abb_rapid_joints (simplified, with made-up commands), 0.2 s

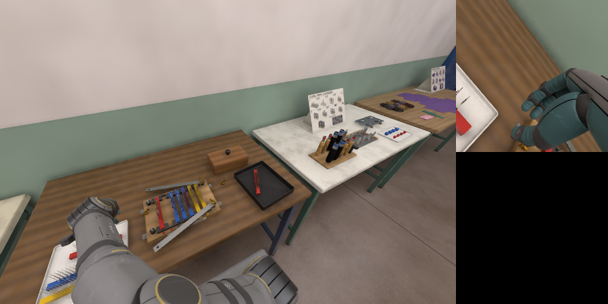R joints 81 -40 111 96 19 33 28, 455 337 131, 8 0 -100, 99 12 8, 21, tips 13 23 105, 18 56 106, 3 56 105. Torso joints 508. Base. Head -26 38. Camera 16 122 652, 70 -35 -62, -45 -90 0
MoveAbsJ [80.8,-39.6,111.4,96.3,19.0,32.7,27.9], v10, fine, tool0;
g_MoveTo 20.6;
Set_thumb [12.7,22.9,104.9];
Set_index [17.9,55.9,105.6];
Set_middle [2.9,56.3,105.0];
Set_torso [508.0];
Set_base [0.0,0.0,0.0];
Set_head [-26.4,38.4];

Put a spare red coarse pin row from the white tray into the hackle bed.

MoveAbsJ [86.6,-54.6,112.6,73.7,22.4,47.5,41.8], v500, fine, tool0;
g_MoveTo 20.8;
Set_thumb [12.8,22.8,104.9];
Set_index [17.9,56.0,105.6];
Set_middle [3.0,56.4,104.9];
Set_base [0.0,0.1,0.0];
